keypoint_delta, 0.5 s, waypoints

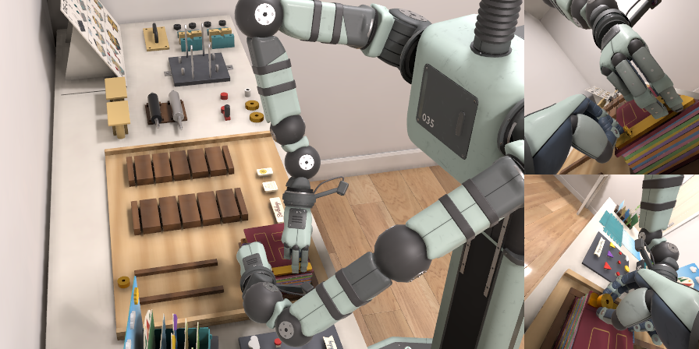R 82 1004 1036, 0 100 1, -15 1 -99, 17, tips 12 25 104, 20 55 105, 5 55 104, -8 34 50. L 2 1012 1038, 8 80 60, 31 55 -78, 0, tips 18 -37 68, 16 -34 101, 5 -36 63, -8 -34 56. Base. Camera 1087, 0 60 80, 100 -1 0

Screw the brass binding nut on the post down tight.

R499500500507501478490500520t506527488i498486495m499488495r500501499 L501505501501500499501500499t501500500i500502499m500500500r500500499 B500500500
